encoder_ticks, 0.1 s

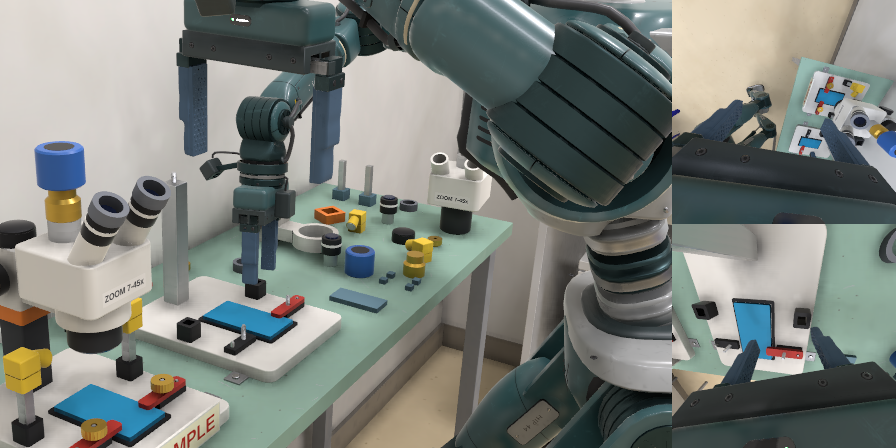R joints 93 30 -111 103 -88 62 76, 426 -73 56, -2 15 -99, -9 -98 -15, 72. L joints 151 76 -118 113 -64 112 -71, 329 366 351, 1 -1 -100, 94 -35 1, 110. Torso joints 362. Base. Camera 175 1018 541, 12 -93 -35, -99 -15 4
3101,2388,781,3218,1044,2754,2916,72,3762,2911,702,3337,1314,3325,1235,110,362,0,0,2048

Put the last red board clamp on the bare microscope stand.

3099,2428,792,3216,1018,2715,2794,68,3762,2911,702,3337,1314,3325,1235,110,362,0,0,2048
